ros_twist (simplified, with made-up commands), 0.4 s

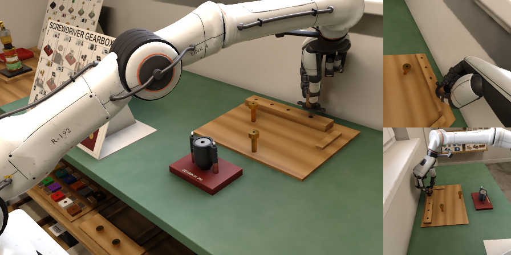R 855 -123 94, 0 1 -100, 80 60 1, 18, tips 21 46 176, 34 85 178, 9 86 177, -14 61 79, -31 60 72. Base. Camera -20 -633 566, 58 65 -49, 71 -70 -8

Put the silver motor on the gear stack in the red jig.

twist: {linear: {x: -0.127, y: 0.024, z: 0.068}, angular: {x: 0.00, y: 0.00, z: 0.00}}
gripper: {position: 0.004}
thumb: {thumb_x: 0.000, thumb_y: 0.000, thumb_z: 0.000}
index: {index_x: 0.000, index_y: 0.000, index_z: 0.000}
middle: {middle_x: 0.000, middle_y: 0.000, middle_z: 0.000}
ring: {ring_x: 0.000, ring_y: 0.000, ring_z: 0.000}
little: {little_x: 0.000, little_y: 0.000, little_z: 0.000}
cmd_vel: {linear: {x: 0.000, y: 0.000}, angular: {z: 0.000}}
